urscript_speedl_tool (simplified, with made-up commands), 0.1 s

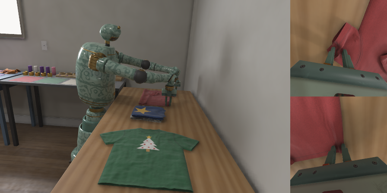R 204 487 1366, 0 100 1, 100 0 -8, 19. L 293 486 1674, 1 100 -1, -100 1 7, 24. Base. Camera 501, 1 30 95, 100 -5 0

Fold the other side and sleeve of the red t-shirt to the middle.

right: speedl(in_tool([-0.004, -0.011, 0.000, 0.00, 0.00, 0.00]), a=5)
right: rq_move(216)
left: speedl(in_tool([0.000, 0.013, -0.001, -0.01, 0.03, 0.01]), a=5)
left: rq_move(207)
set_base([0.000, 0.000, 0.00])
